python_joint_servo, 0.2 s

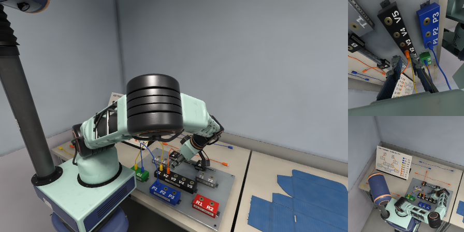R joints 109 58 72 123 -31 58 -99, 291 -167 116, 8 53 -84, -99 13 -1, 28. Torso joints 410. Base. Camera -251 -463 617, 80 46 -39, 51 -86 2
arm.servo_j([1.897, 1.004, 1.263, 2.152, -0.541, 1.019, -1.729])
arm.gripper.move(0.028)
torso.move(0.410)
base.move(0.000, 0.000, 0.000)

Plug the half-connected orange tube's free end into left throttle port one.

arm.servo_j([1.731, 0.963, 1.274, 2.093, -0.630, 1.089, -1.785])
